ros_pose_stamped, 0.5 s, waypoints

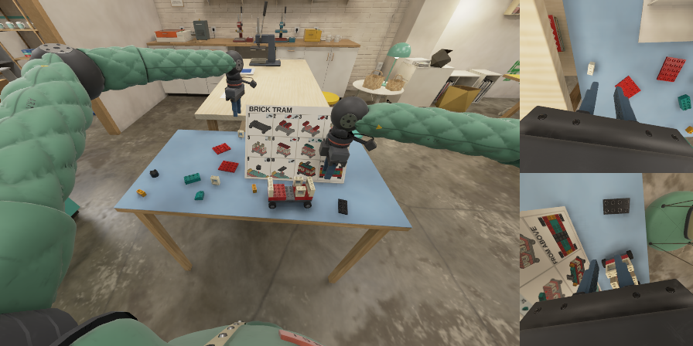R 604 -176 129, 0 1 -100, -100 2 0, 29. L 953 207 168, 0 0 -100, -97 22 0, 29. Base. Head 6 43. Camera 146 7 540, 72 8 -69, 11 -99 0
right_pose: {position: {x: 0.6038, y: -0.1763, z: 0.1294}, orientation: {x: -0.700, y: 0.714, z: 0.002, w: 0.002}}
right_gripper: {position: 0.0294}
left_pose: {position: {x: 0.9526, y: 0.2067, z: 0.1681}, orientation: {x: -0.623, y: 0.782, z: 0.003, w: 0.000}}
left_gripper: {position: 0.0294}
base: {forward: 0.0000, left: 0.0000, turn_left: 0.000}
head: {pan: 0.107, tilt: 0.751}

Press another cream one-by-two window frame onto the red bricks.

right_pose: {position: {x: 0.6264, y: -0.2145, z: 0.0918}, orientation: {x: -0.679, y: 0.734, z: -0.001, w: -0.001}}
left_pose: {position: {x: 0.9914, y: 0.2057, z: 0.0922}, orientation: {x: -0.623, y: 0.782, z: 0.002, w: 0.001}}
base: {forward: 0.0000, left: 0.0000, turn_left: -0.001}
